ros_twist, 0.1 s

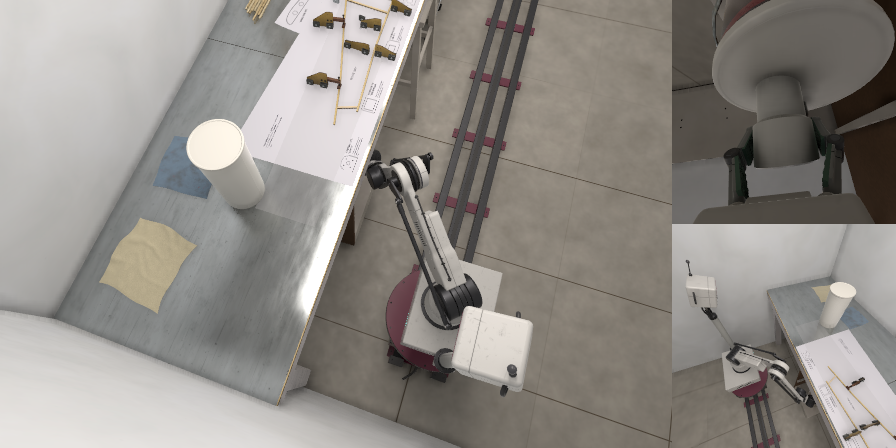R 689 -525 309, 77 -1 -64, 1 100 0, 76. Base. Camera 279 337 2121, 15 -30 -94, -95 -32 -5

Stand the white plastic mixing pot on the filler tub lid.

twist: {linear: {x: 0.000, y: 0.000, z: 0.050}, angular: {x: 0.00, y: 0.00, z: 0.00}}
gripper: {position: 0.067}
cmd_vel: {linear: {x: 0.000, y: 0.000}, angular: {z: 0.00}}
